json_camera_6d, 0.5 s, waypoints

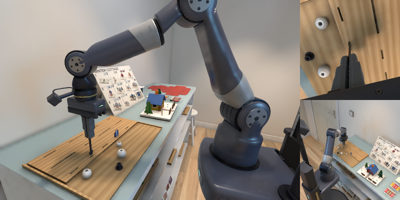R -198 110 475, -3 95 30, -92 -15 36, 2. Base. Camera 356, 3 -95 -30
{"arm": {"position": [-0.198, 0.110, 0.475], "rotation": [-0.390, 0.266, -0.882, -0.920, -0.148, 0.363], "gripper": 0.002}, "base": [0.000, 0.000, 0.000]}

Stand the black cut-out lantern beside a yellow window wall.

{"arm": {"position": [-0.103, 0.037, 0.572], "rotation": [-0.376, 0.262, -0.889, -0.926, -0.147, 0.349], "gripper": 0.000}, "base": [0.000, 0.000, 0.000]}
